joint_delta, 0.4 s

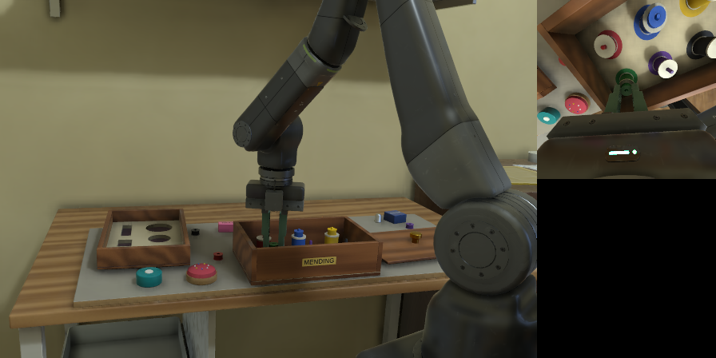R joints -17 36 100 0 45 54, 488 60 77, 0 0 -100, -61 -80 0, 19. Torso joints 453. Base. Camera -307 580 421, 82 -52 -22, -53 -85 4

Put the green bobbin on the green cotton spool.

R501503502500494504512 B500500500
